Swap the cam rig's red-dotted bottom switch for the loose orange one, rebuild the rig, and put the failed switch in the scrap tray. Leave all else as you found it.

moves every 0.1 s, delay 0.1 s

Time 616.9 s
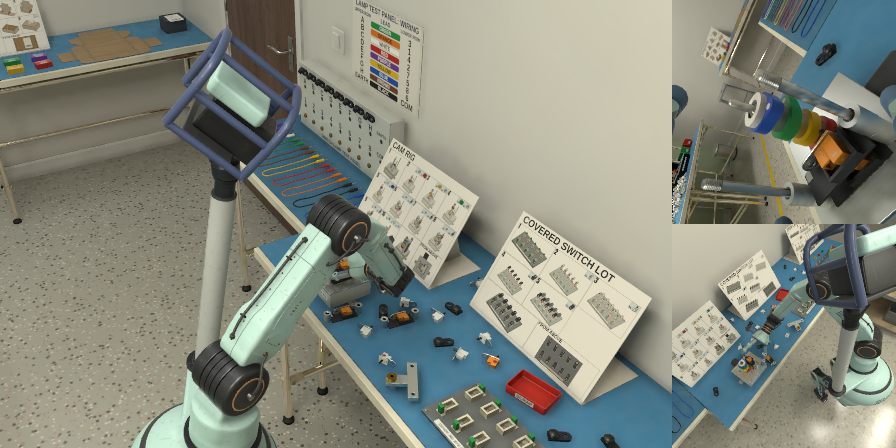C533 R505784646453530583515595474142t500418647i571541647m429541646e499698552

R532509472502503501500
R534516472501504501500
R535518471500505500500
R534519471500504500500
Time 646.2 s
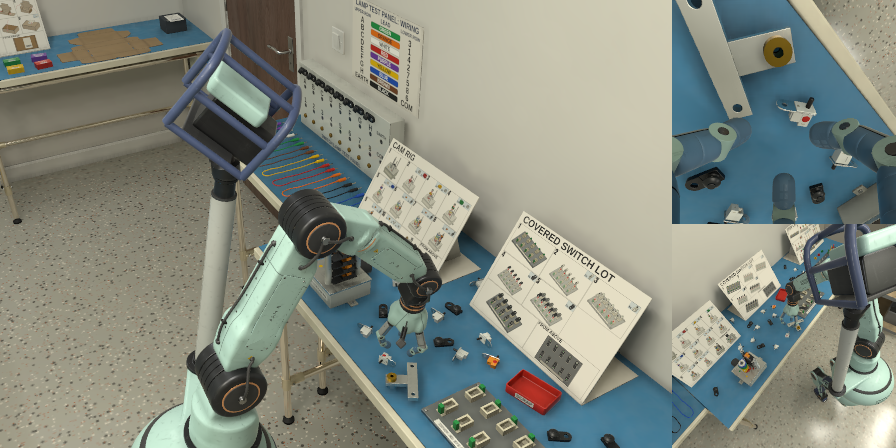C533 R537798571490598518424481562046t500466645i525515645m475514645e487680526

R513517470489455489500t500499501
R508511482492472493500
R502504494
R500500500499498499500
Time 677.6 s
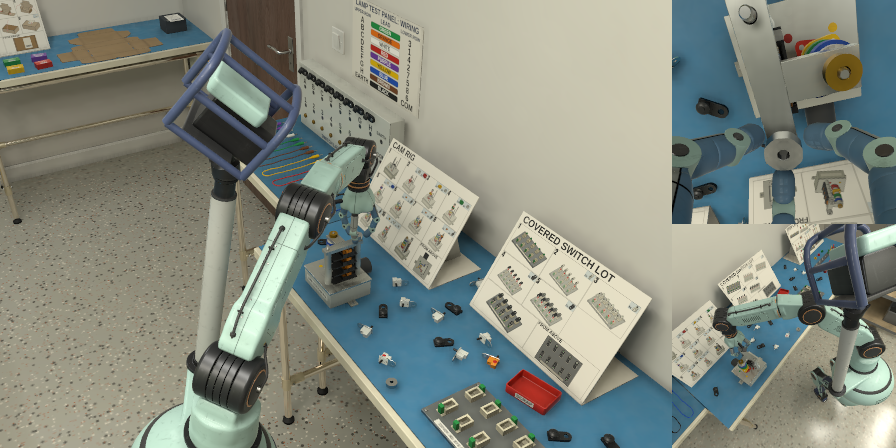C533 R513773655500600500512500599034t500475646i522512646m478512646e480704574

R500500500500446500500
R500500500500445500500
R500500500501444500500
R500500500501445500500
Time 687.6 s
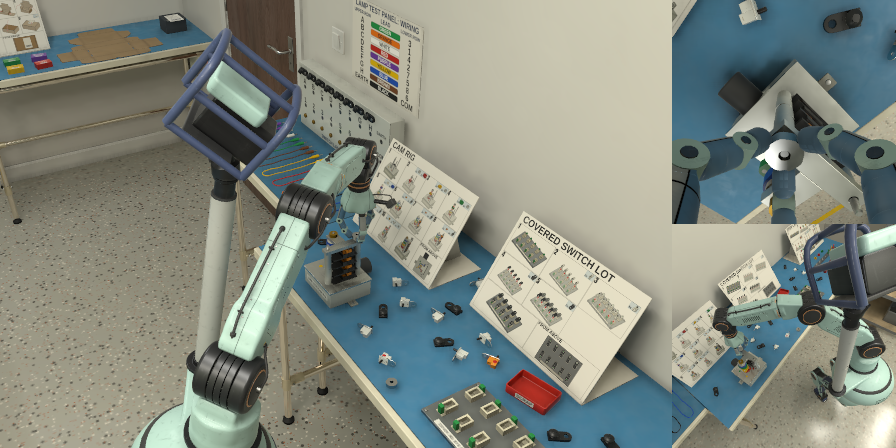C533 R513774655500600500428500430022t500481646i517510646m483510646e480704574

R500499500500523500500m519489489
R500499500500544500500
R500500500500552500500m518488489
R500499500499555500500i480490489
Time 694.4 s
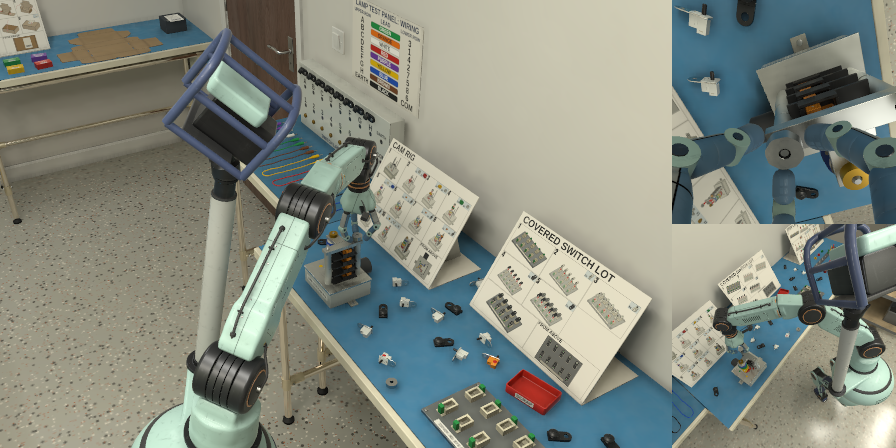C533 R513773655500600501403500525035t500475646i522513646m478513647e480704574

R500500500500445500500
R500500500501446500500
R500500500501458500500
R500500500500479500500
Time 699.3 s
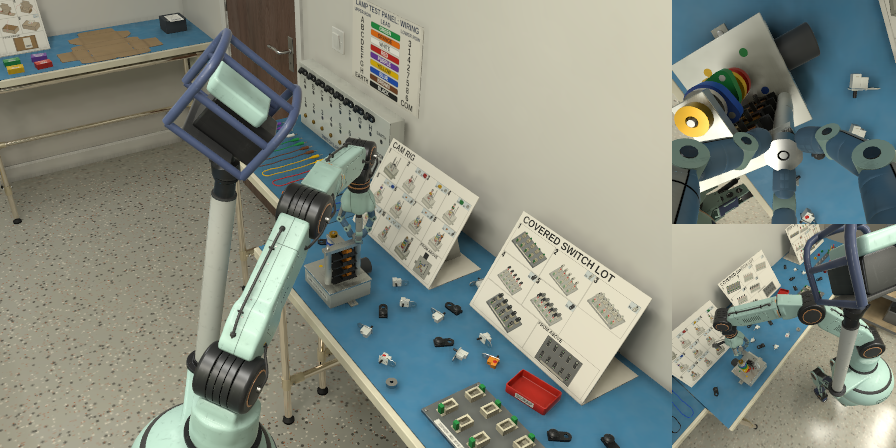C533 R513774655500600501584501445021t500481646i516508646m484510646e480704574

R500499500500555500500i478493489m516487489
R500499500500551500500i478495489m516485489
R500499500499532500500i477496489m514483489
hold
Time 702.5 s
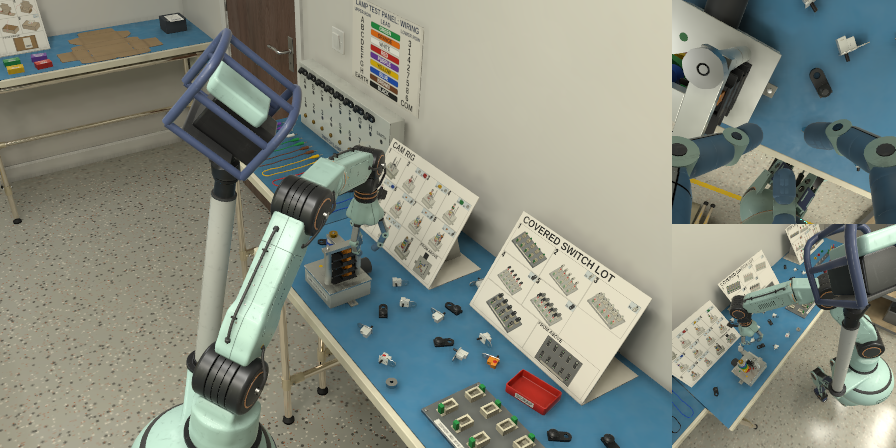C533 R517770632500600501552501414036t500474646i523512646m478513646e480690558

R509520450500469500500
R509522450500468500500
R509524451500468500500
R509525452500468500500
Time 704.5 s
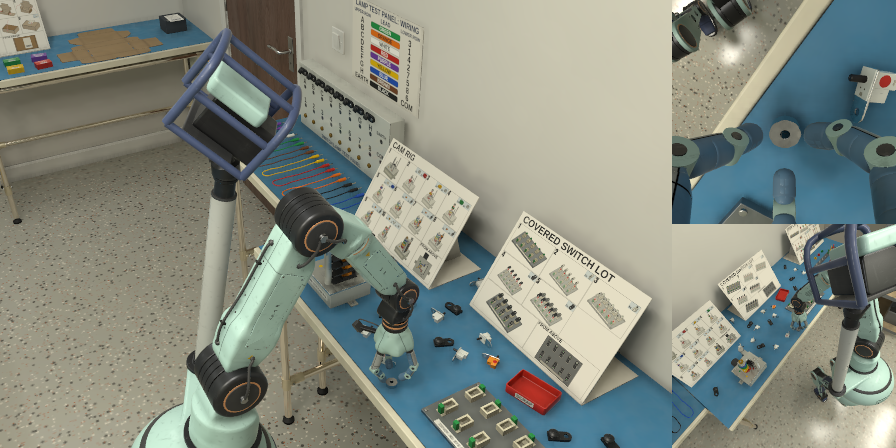C533 R531808559500600500580500560036t500474646i523512646m478513646e485680527

R500501500
R500508500
R500516501500500499500
R500517501
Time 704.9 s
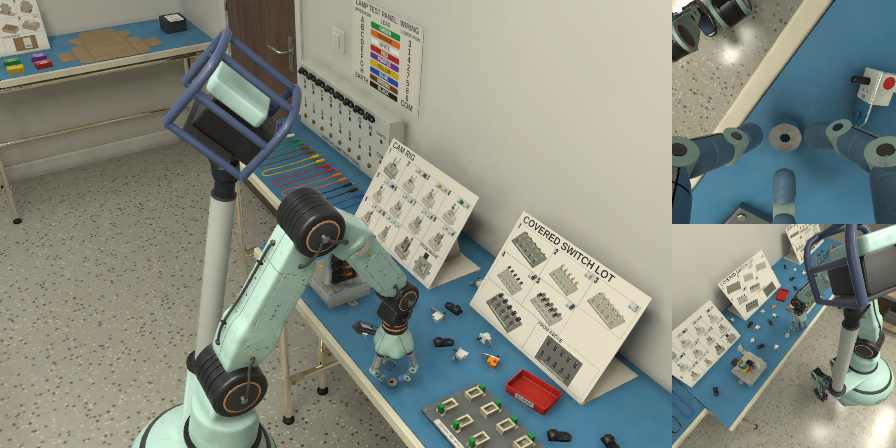C533 R531811559500600500580500560036t500474646i523512646m478513646e486680527

R500514500
R500508499
hold
hold
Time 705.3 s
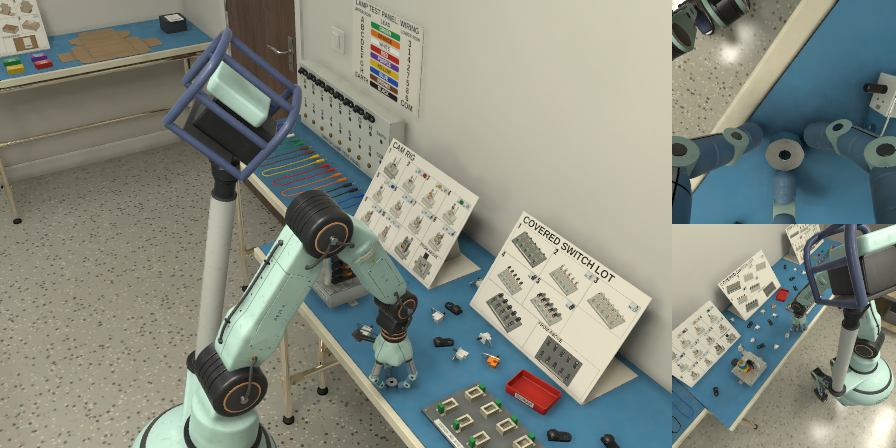C533 R531816559500600500580499560036t500474646i523512646m478513646e490683530

hold
hold
Rt500510500i491496500m504497500
hold
Rt500505500i496498500
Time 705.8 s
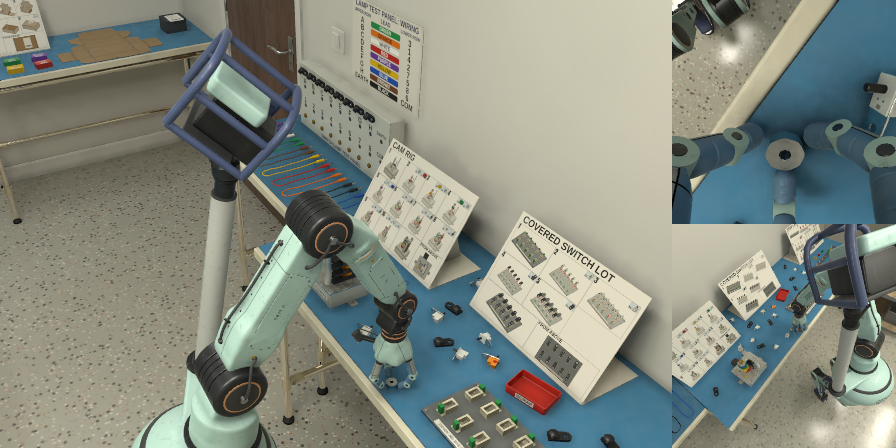C533 R531816559501600500580499560033t500476646i522512646m479513646e489683530

Rm504498500
Rt500504498i495497498m505497498
Rt500509496i490494495m509495495
Ri489494495
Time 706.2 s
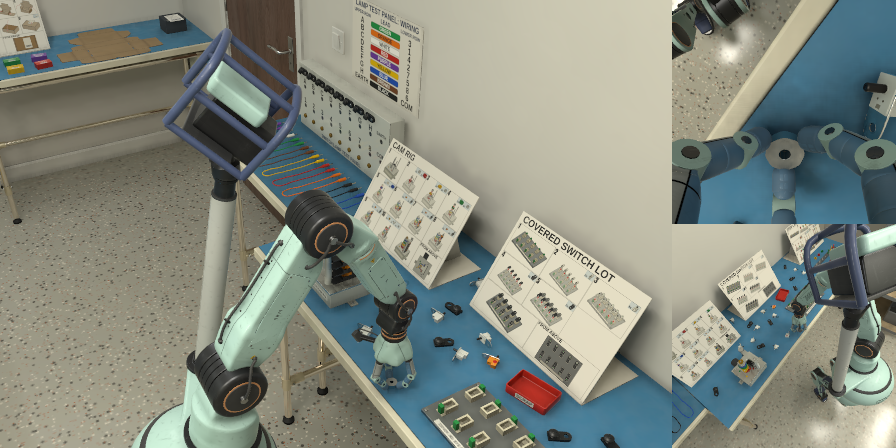C533 R531816559501600500580499560024t500481646i517510646m482510647e489683529

hold
R500493501t500507497
R500481502500498500500i491494496
R495473511500488500500
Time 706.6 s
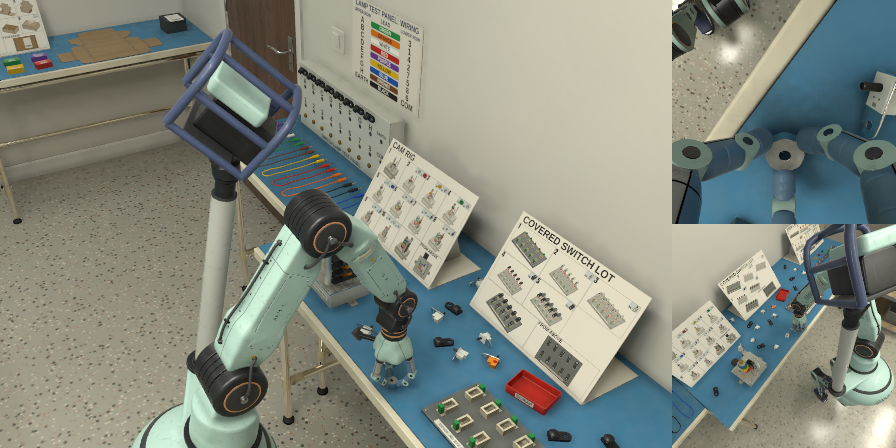C533 R531813559501600500580499561023t500482646i516510646m482510646e489682529

R488472525500471500500
R484475536500458500500t500508497i490494495m509495496
R481477541500452501500
R481478542500451501500t500509496i489493494m510494495
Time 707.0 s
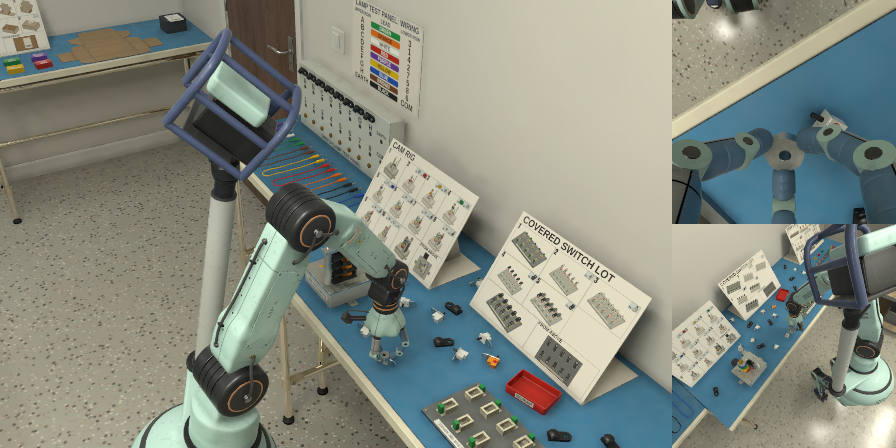C533 R526802571501600500542499591022t500482646i516509646m482510646e481678528

R481478542500450500500t500510496i487492494m512493495
R480478543500450500500i487492493
R480478542500451501500m513493494
R481478542501451501500
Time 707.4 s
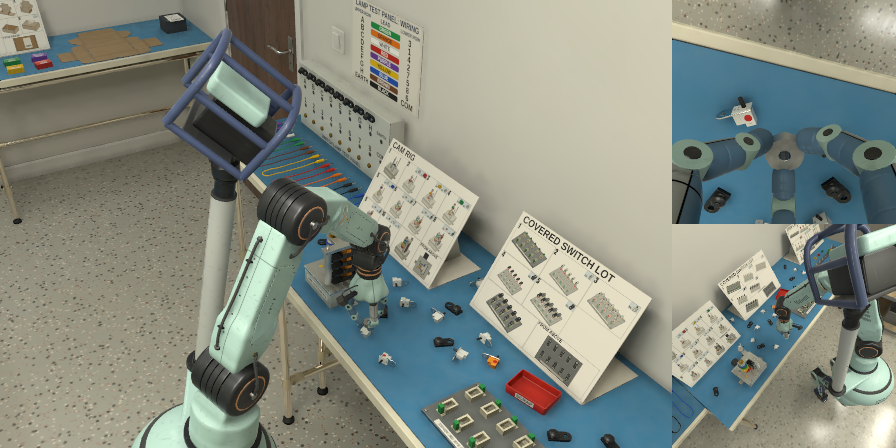C533 R517792590501600499468501595022t500482646i516509646m482510646e477677532

R481478542501451501500t500510495
R480478543500450501500
R480478543500450501500
R480478543501450501500
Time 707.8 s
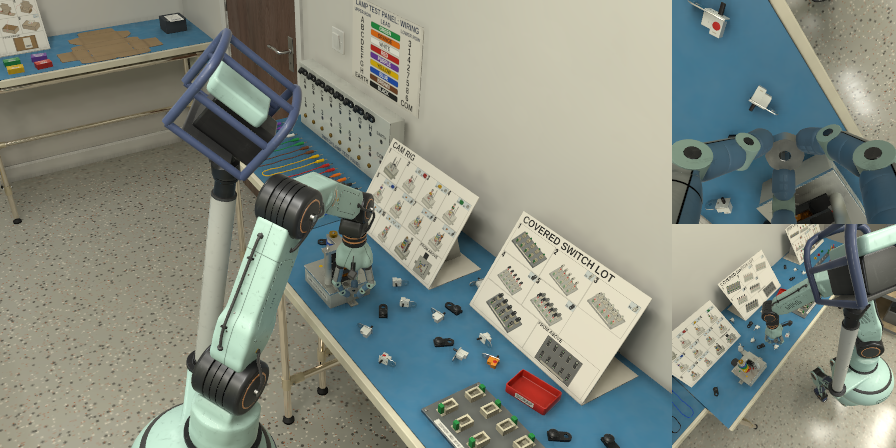C533 R508782609501600499412501547022t500482646i516509646m482510646e475678539

R481478542501451501500
R481479542501451500500
R481479542501451500500
R482480539500455501500
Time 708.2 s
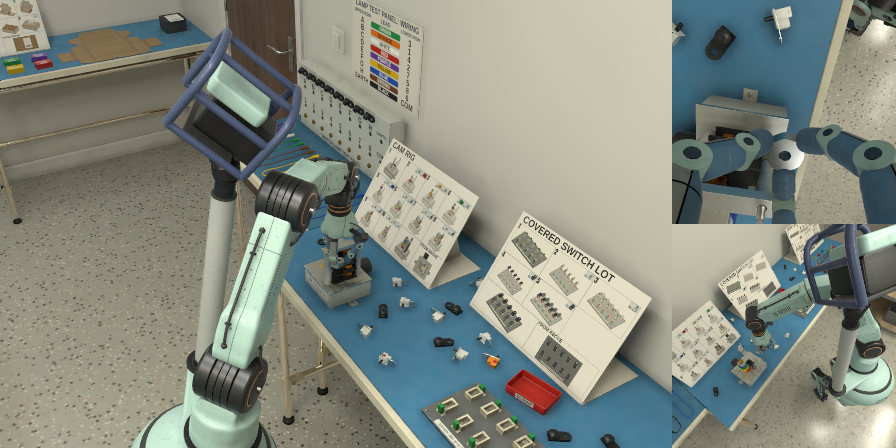C533 R499772628501600500404501473022t500482646i516509646m482510646e473682548

R485483533500461501500
R488487525501470500500
R492491517501480500500
R495494511501487500500
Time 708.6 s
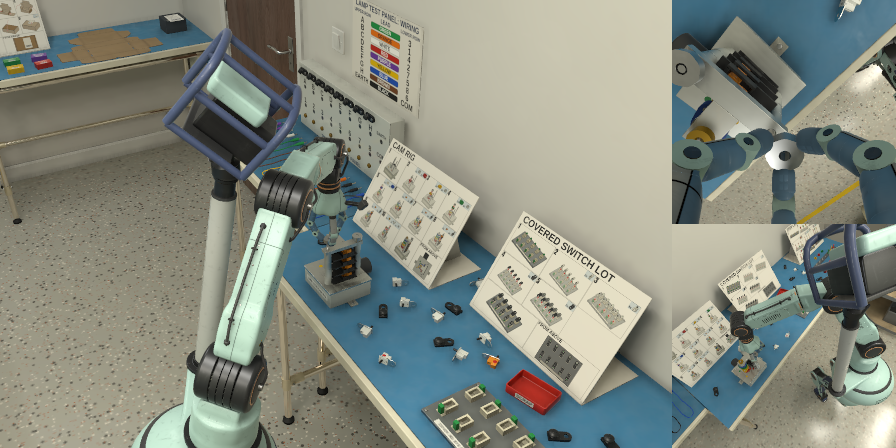C533 R493765641501600500431500428022t500482646i516509646m482510646e472686558

R498497506500493500500t500508496i490492494m511495495
R499499503500497500500t500507497i492493495m509496496
hold
Rm508495496
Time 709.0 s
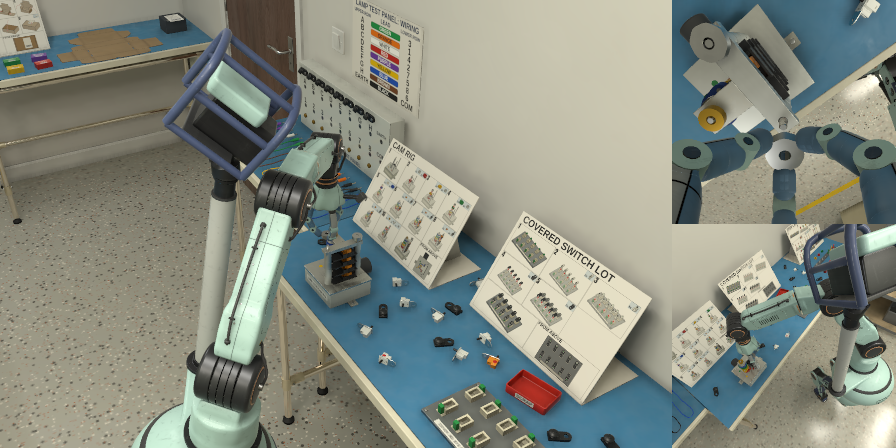C533 R492764643501600500438500422022t500482646i517509646m482511646e471687560

hold
Ri490495495
R500503500
R501509500500499501500
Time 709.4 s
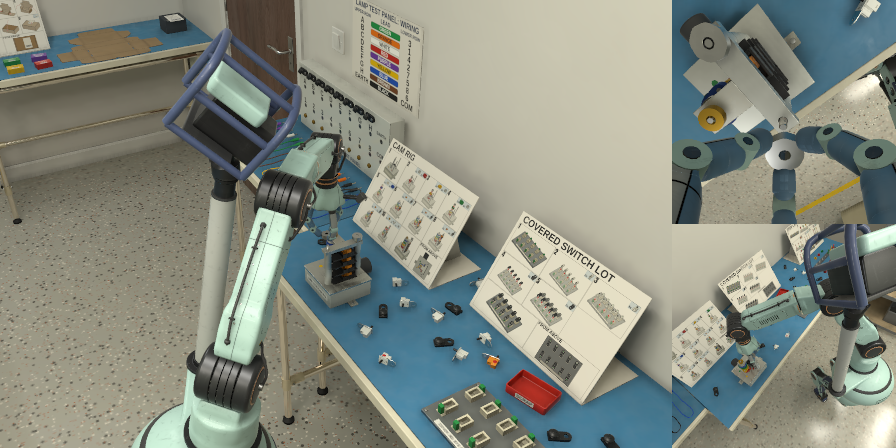C533 R492764643501600500438500422022t500482646i517509646m482510646e471687560

R501513501
R501512501
R501510500
R501507499
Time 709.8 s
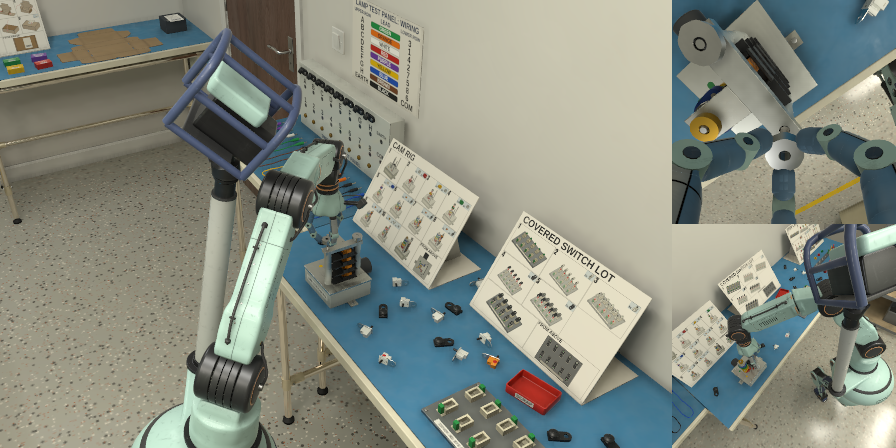C533 R492769644500600500439500421022t500482646i516509646m482510646e472688561

R500504500
R500502500
hold
Ri491494496
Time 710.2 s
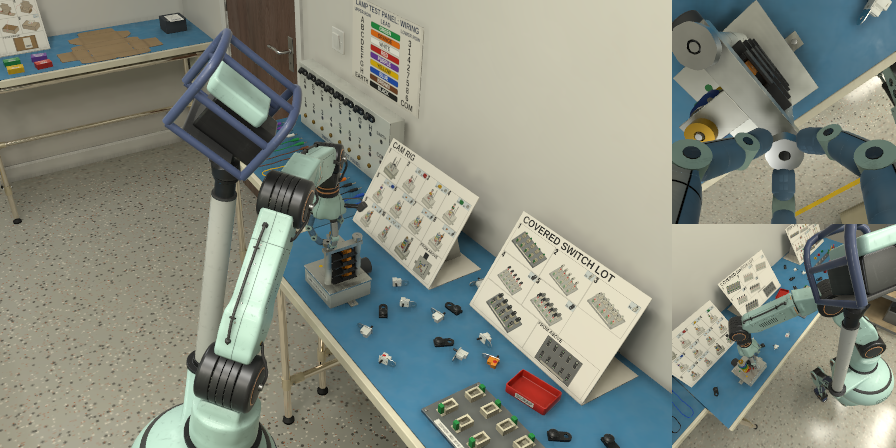C533 R493771644500600500439500421022t500482646i516509646m482510646e472689562

hold
R500501500
R500502500
R499504500
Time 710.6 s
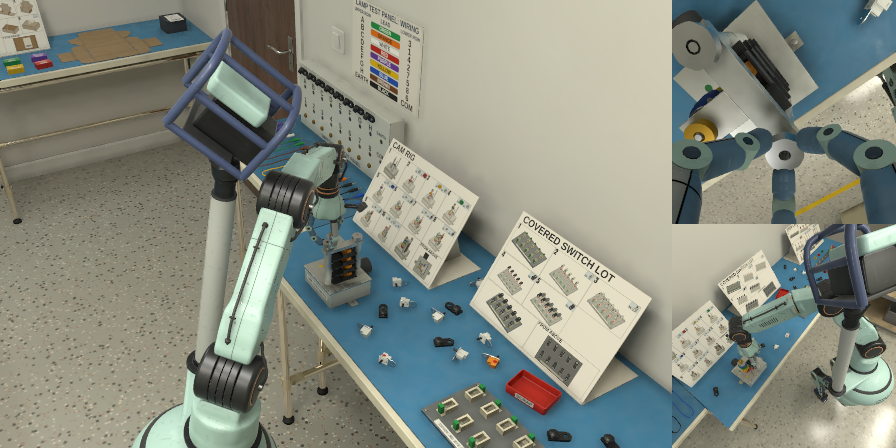C533 R493771644500600500439500421022t500482646i517509646m482510646e472689562

R499504500
R500503500
R499502500t500509497i489493495m509495496
Rt500507497i491494496m508495497
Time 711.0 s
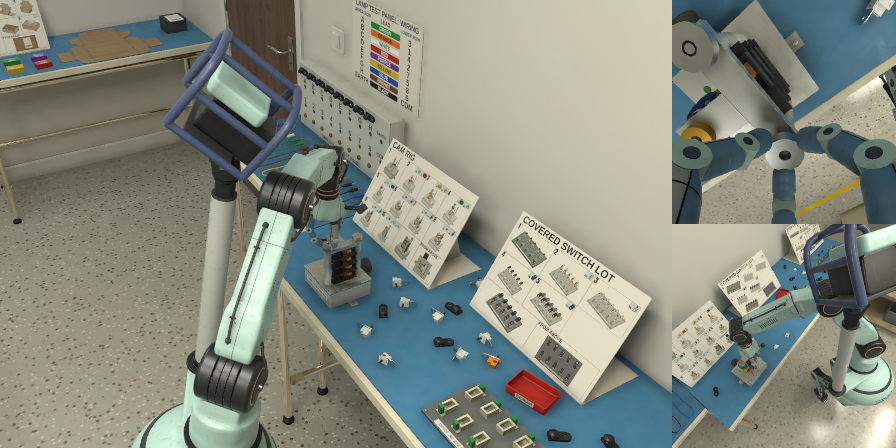C533 R493772644500600500439500421022t500482646i517509646m482510646e472689562

Rt500509496i489493494m509495496
Rt500510496i488493494m510494496
R499501500500512500500t500515493i481489490m516491492
R499501500500534500500t500516492i480489488m517490490
R499501500500550500500m517489490
R500501500500556500500
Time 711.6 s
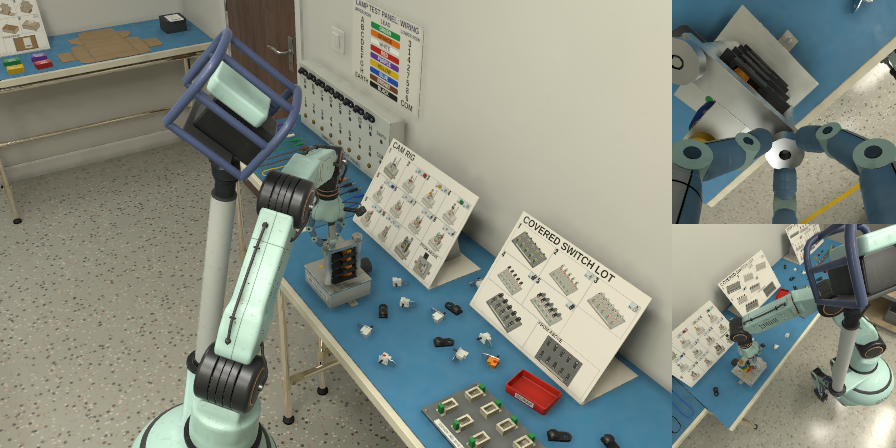C533 R493772644500600500422500437021t500482646i517508646m484510646e472689562

R499501500499555500500
R499501500499554501500
R499501500500555500500
R499501500500556500500
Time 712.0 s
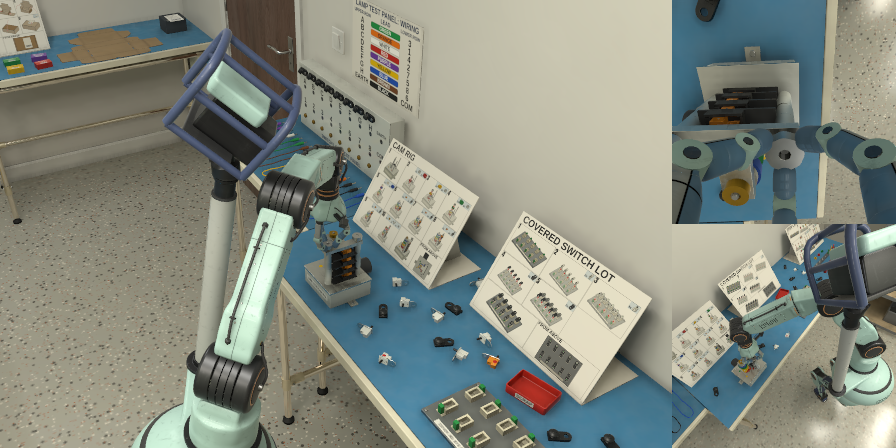C533 R493773643500600500401500515021t500482646i517508646m484510646e472689562

R499501501499554500500
R500501501499555500500
R500501501500555500500
R500501501500556500500t501516492i479491489m516489491
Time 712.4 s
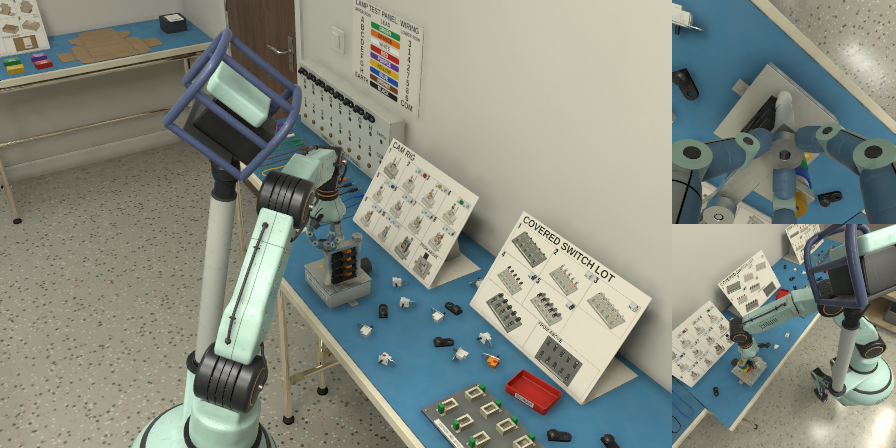C533 R492773643500600500444500583021t500482646i517508646m483510646e472689562

R500501501500555500500
R500501501500554500500
R501501501500556500500
R501501501500556500500
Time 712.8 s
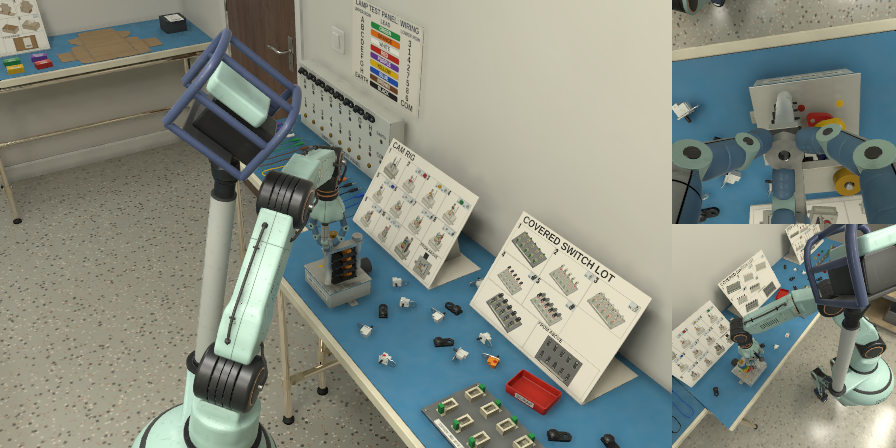C533 R492773643500600500524500597021t500482646i516509646m483509646e472689562

R501501501500554500500
R501501500500555500500
R501501500499555500500
R501501500499555500500
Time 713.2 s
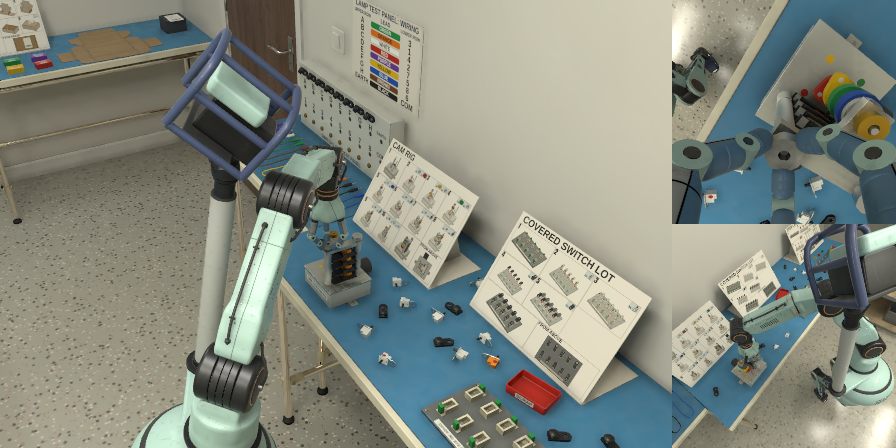C533 R492773644500600501588500547021t500482646i516509646m483509646e472689562

R501501500500554500500
R501501500500555500500t501516492i481489489
R501501499499556500500
R501501499499556500500
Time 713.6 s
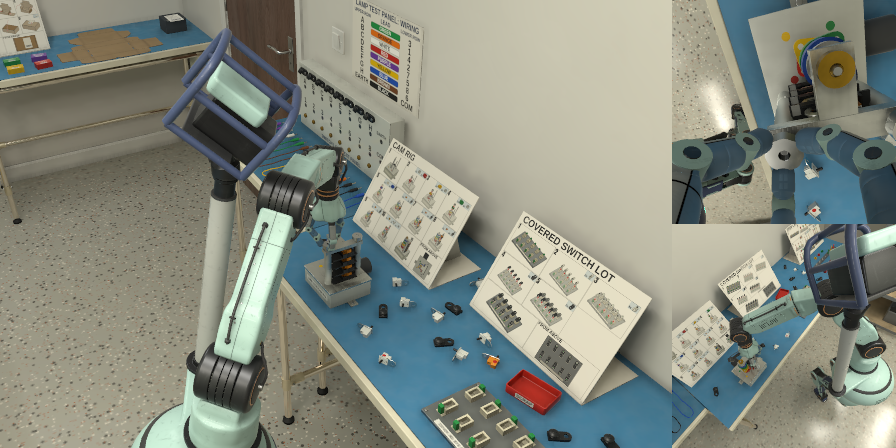C533 R492773644499600501594501467021t500482646i516509646m483509646e472689562

R500501499499555500500
R500501499499555500500
R500501499499543499500
R500500499500520499500
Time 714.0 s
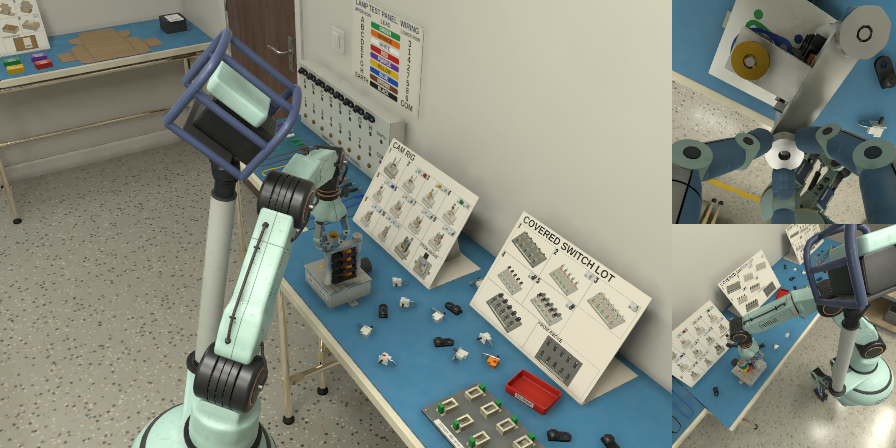C533 R493773644499600500539501408021t500482646i516508646m483510646e472689562

R500500499500505500500
hold
hold
Rt501508497i490495496m509494496
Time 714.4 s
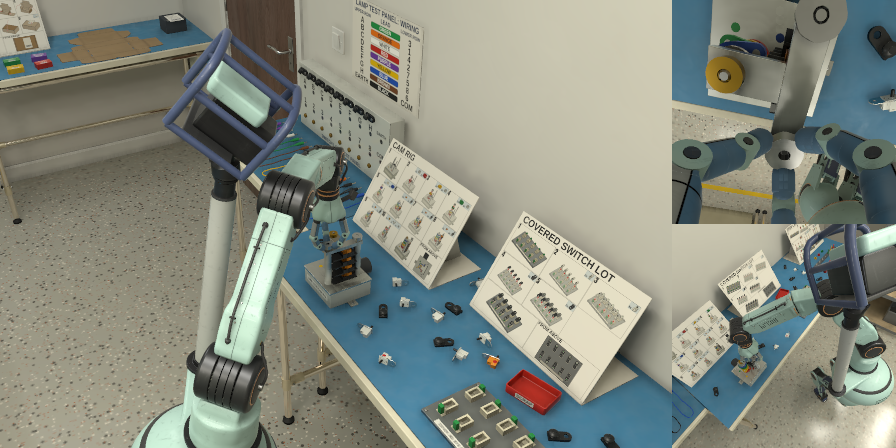C533 R493773644500600501521501402022t500482646i517508646m483510646e472689562

Rt500499500i499500500m501500500
R500501500t500498500i502501500m498501500
Rt500496500i503502500m497502500
Ri503502500m497502500
hold
Rt500498500i502502500
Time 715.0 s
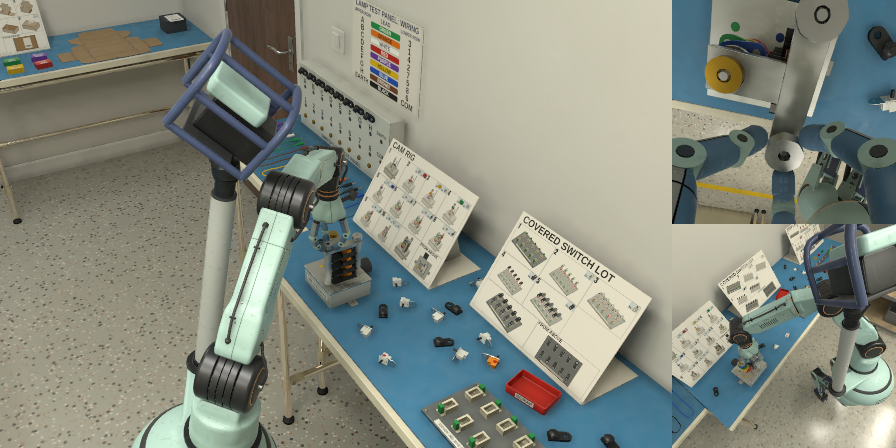C533 R493773644500600500522500402030t500477647i520510646m479512646e472689562

Rt500498500
Rt500498500m499501500
Ri501501500
R500500500500488500500t500499500
R500500500500466500500
R500500500501451500500
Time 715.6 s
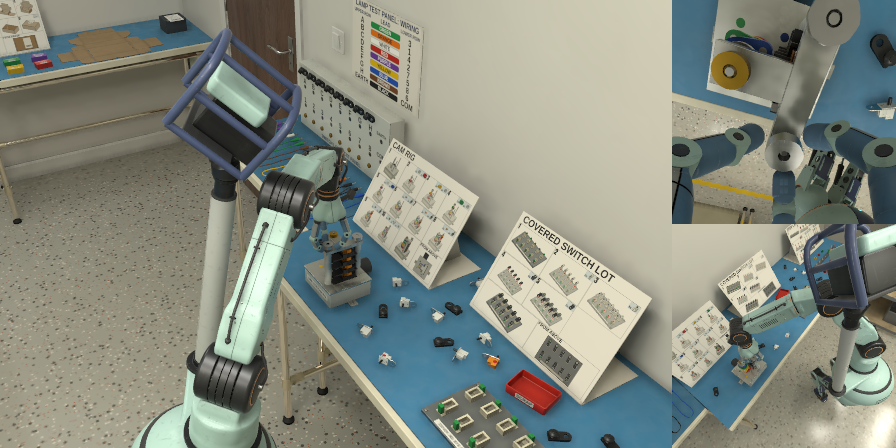C533 R493773644500600500536500407034t500475647i522512646m478513646e472689562

R500500500501446500500
R500500499500445500500
R500500500500446500500
R500500500501445501500
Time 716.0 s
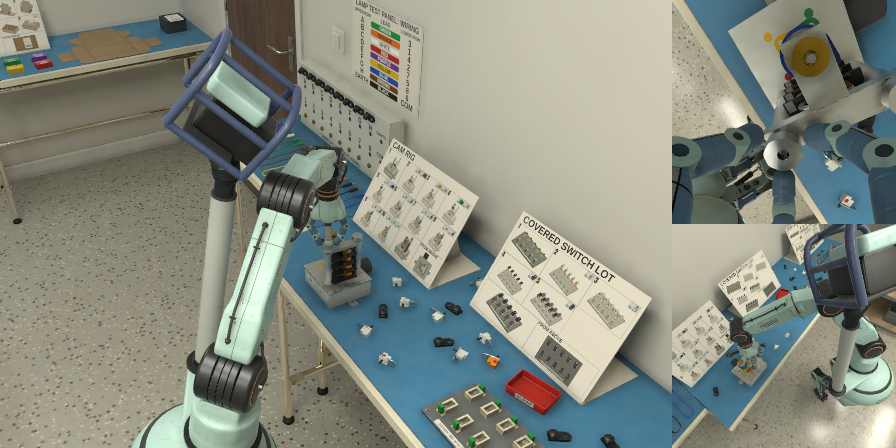C533 R493773643500600500593500462035t500475647i522512646m478513646e472689562

R500500500501446501500
R500500500500445500500
R500500500500445500500
R500500500501445500500
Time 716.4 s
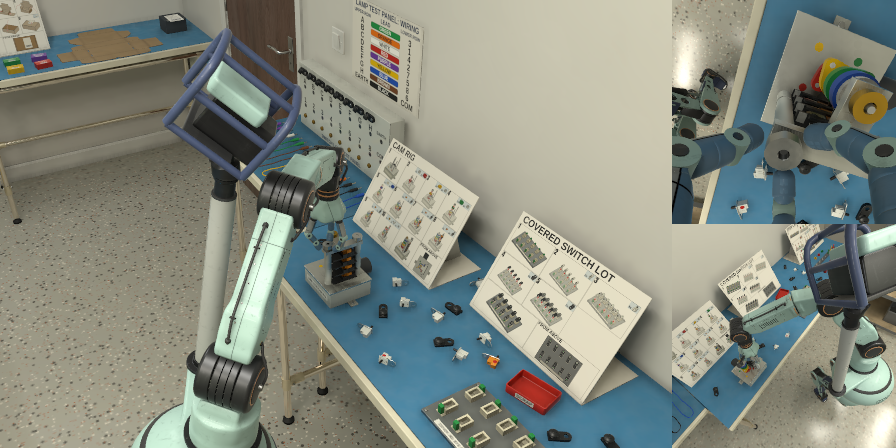C533 R492773644500600500590500543035t500475647i522512646m478513646e472689562

R500500500501445500500
R500500500500446500500
R500500500500445500500
R500500500500445500500
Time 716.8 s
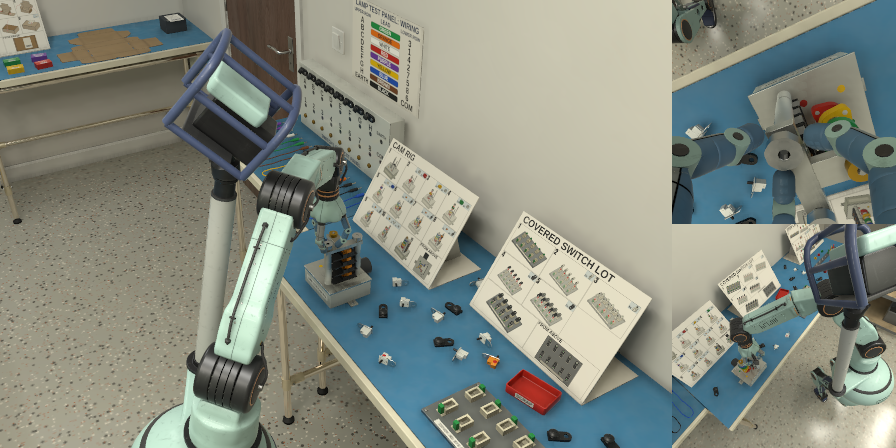C533 R492773644500600500529500596035t500475647i522512646m478513646e472689562

R500500500501446500500
R500500500501445500500
R500500500500445500500
R500500500500445500500
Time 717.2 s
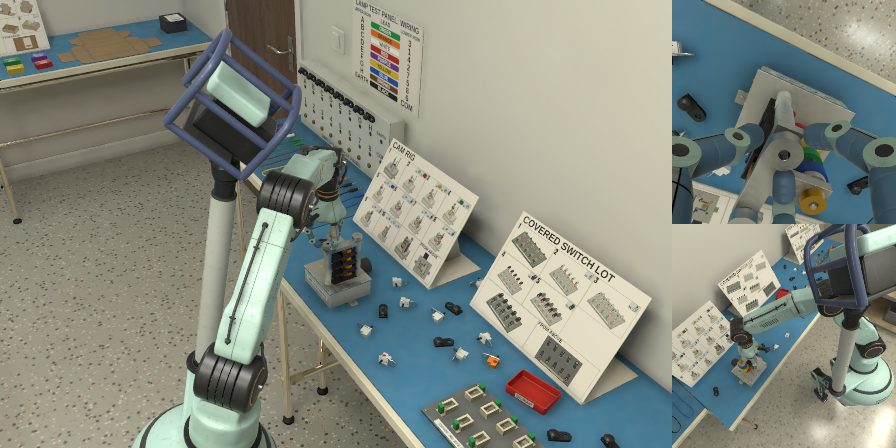C533 R493773643500600501449499586035t500475647i522512646m478513646e472689561

R500500500500445500500
R500500500500445500500
R500500500501446500500
R500500500501445500500
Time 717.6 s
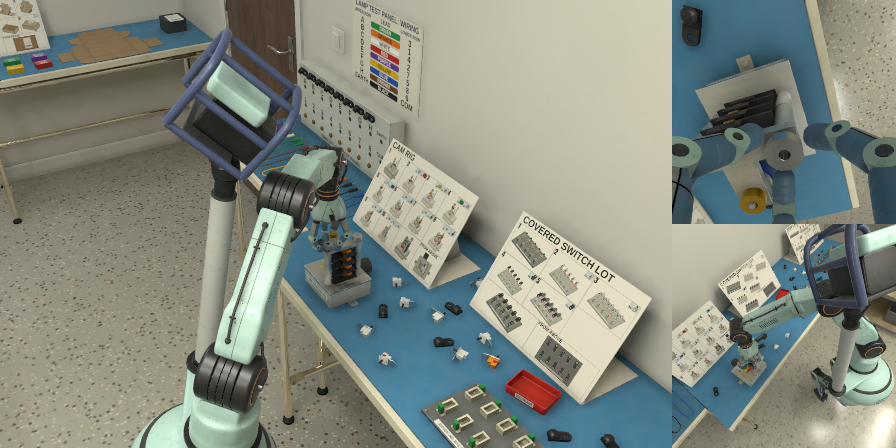C533 R492773644500600500402500520035t500475647i522512646m478513646e472689562

R500500500500446500500
R500500500500445500500
R500500500501445500500
R500500500501457500500
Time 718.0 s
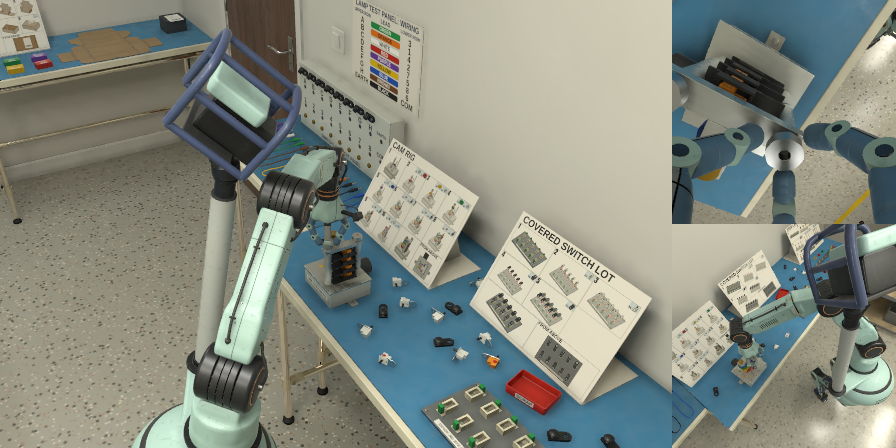C533 R493773644500600500419500441035t500475647i522512646m478513646e472689562

R500500500500480500500
hold
hold
Rt500505500i496498500m504498500
hold
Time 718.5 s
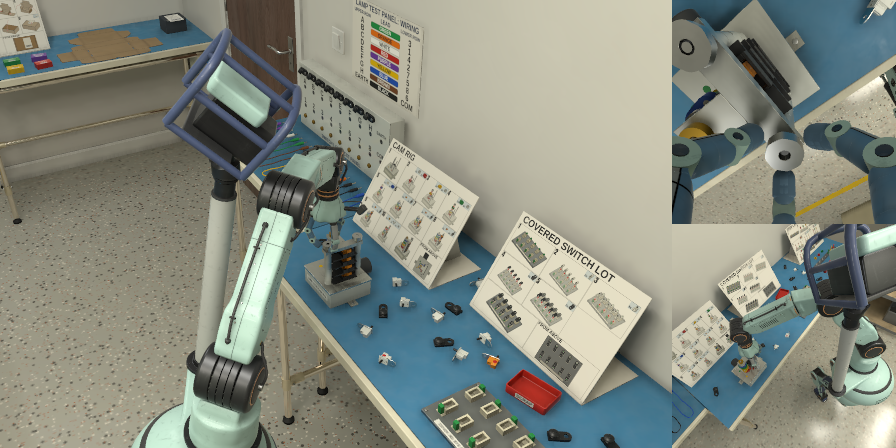C533 R493773644500600500438500421035t500475647i522512646m478513646e472689562

Rt500505500m504498500
Rt500505500i496498500m504498500
Rt500505500i496498500m504498500
Rt500501500i499500500m501499500
Rt500506497i492495496m508495496
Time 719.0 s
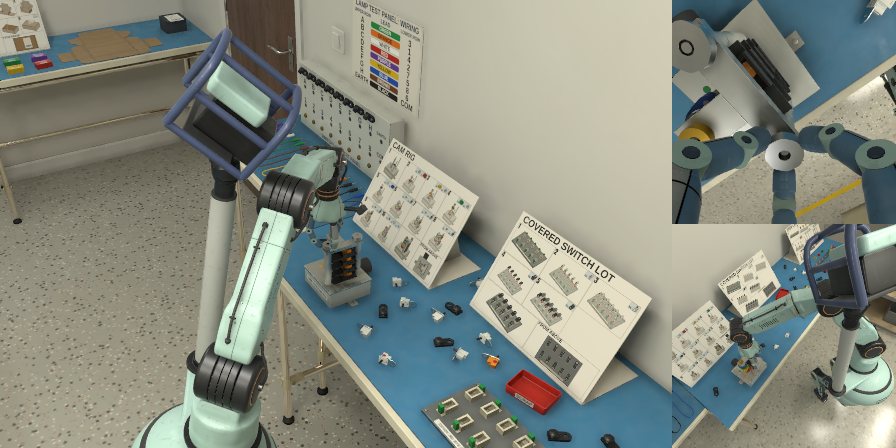C533 R493773644500600500438500421024t500481647i518510647m482511647e472689562

Rt500513493i485491491m516491491
R500500500500504500500t500517491i480488488m520488488
R500500500500523500500i481489489
R500500500500543500500
R500499500499553500500t500515493
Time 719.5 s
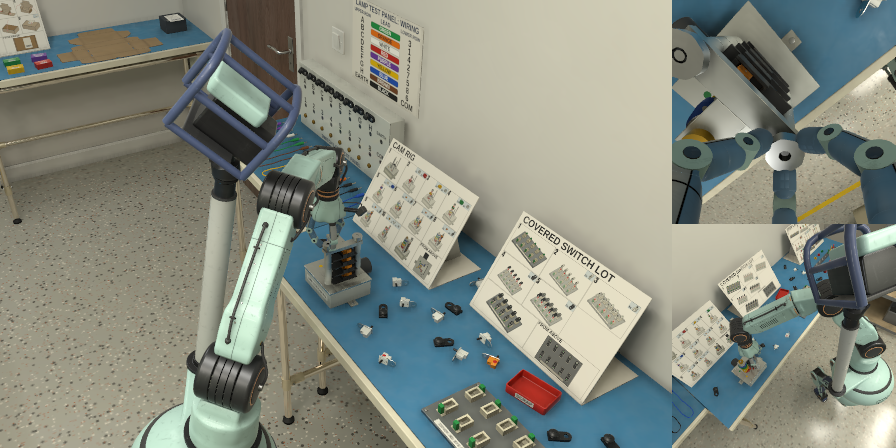C533 R493773644500600501427500431021t500482646i517509646m484510646e472689562

R500499500499554500500
R499500500500555500500
R499499500500555500500
R500499500499554500500
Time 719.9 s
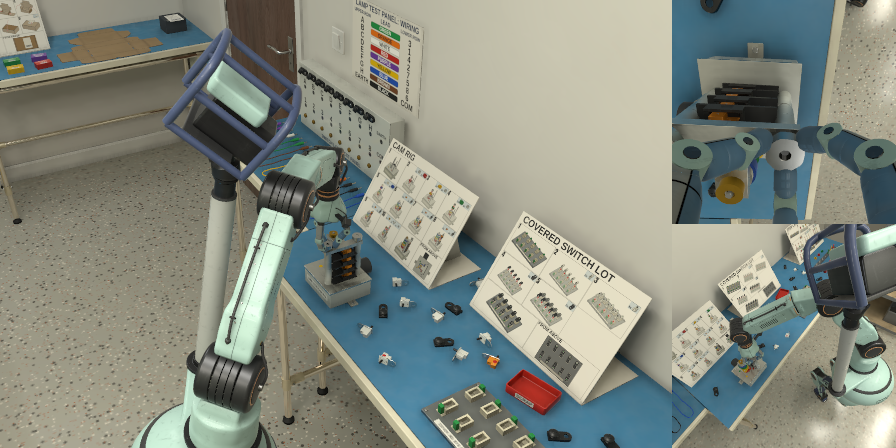C533 R493773644500600501400500506021t500482646i517509646m484510646e472689562

R500500500499555500500
R500500500500555500500
R500499500500554500500
R499499500499554500500t500515492i480491489m517487489
